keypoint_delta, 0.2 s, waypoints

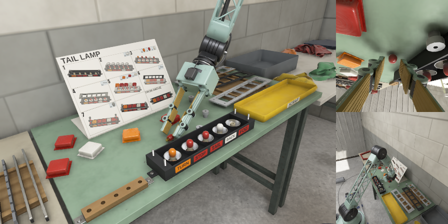R -5 408 656, -48 64 -60, 78 0 -62, 38. Base. Camera 444, -2 46 89, 100 5 0

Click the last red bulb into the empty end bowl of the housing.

R500507500500500500500501500 B500500500
